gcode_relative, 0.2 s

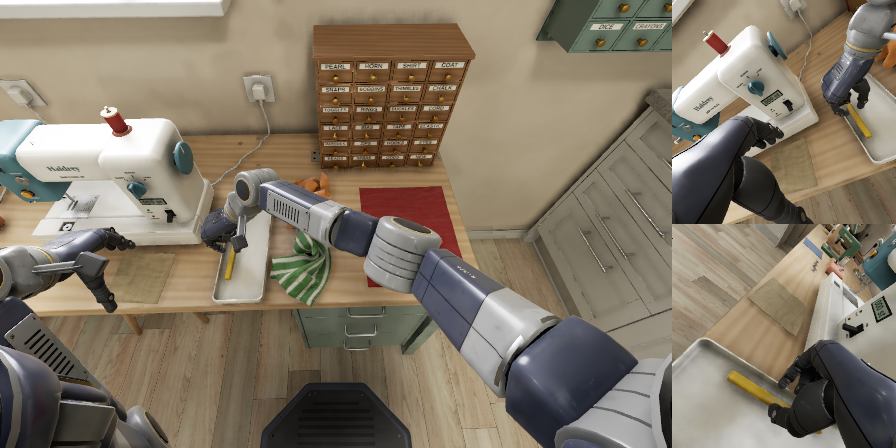R 470 264 272, 0 0 -100, -1 100 0, 10, tips 15 28 124, 15 64 125, 7 43 74, -10 40 66, -22 39 60. L 330 380 430, 0 0 -100, -98 -17 0, 96, tips 15 12 123, 21 -106 124, 4 -106 125, -13 -107 122, -28 -104 102. Base. Head 0 55. Camera 105 2 904, 57 0 -82, 0 -100 0

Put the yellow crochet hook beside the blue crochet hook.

T1 G91 G1 X0.2 Y-1.0 Z-3.1
